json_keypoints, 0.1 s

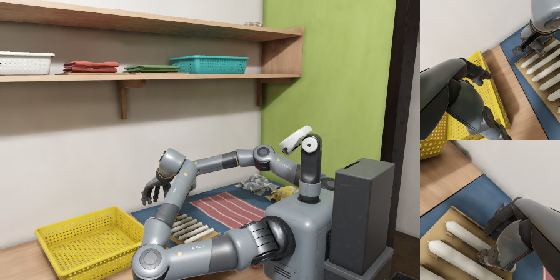R 682 81 40, 1 0 -100, 100 -2 1, 27, tips 17 25 124, 26 69 125, 6 69 125, -15 69 121. L 513 248 201, 0 0 -100, -100 0 0, 96, tips 17 13 122, 29 -106 123, 6 -107 125, -18 -107 121. Base. Camera -389 834 663, 72 -67 -20, -69 -73 -2
{"right": {"points": [680.8, 81.3, 159.6, 658.2, 81.3, 39.4, 705.7, 80.3, 39.8], "thumb": [16.6, 25.0, 123.9], "index": [25.5, 68.8, 124.9], "middle": [5.6, 69.2, 124.8], "ring": [-14.6, 69.0, 120.5]}, "left": {"points": [513.4, 247.5, 320.7, 455.4, 247.6, 200.7, 571.4, 247.6, 200.6], "thumb": [16.9, 12.7, 121.9], "index": [29.1, -106.0, 123.5], "middle": [5.6, -106.9, 124.6], "ring": [-18.0, -107.0, 121.0]}, "base": [0.0, 0.0, 0.000]}

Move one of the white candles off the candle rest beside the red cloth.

{"right": {"points": [680.9, 81.4, 156.8, 658.4, 81.4, 36.6, 705.7, 80.4, 37.0], "thumb": [16.8, 25.6, 123.8], "index": [25.4, 69.1, 124.8], "middle": [5.6, 68.6, 124.8], "ring": [-14.8, 69.0, 120.5]}, "left": {"points": [513.2, 247.3, 320.8, 455.2, 247.5, 200.8, 571.2, 247.5, 200.8]}}
